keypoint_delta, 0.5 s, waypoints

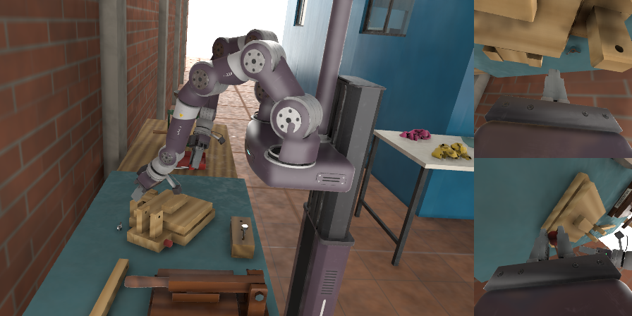R -117 539 1302, -14 84 -53, 44 -42 -79, 20. L -279 570 1059, -53 82 21, -39 -1 -92, 0. Base. Camera 683, 4 35 94, 99 -10 0

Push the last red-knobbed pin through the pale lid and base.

R432570515502506520502538566 L500500500 B500500500
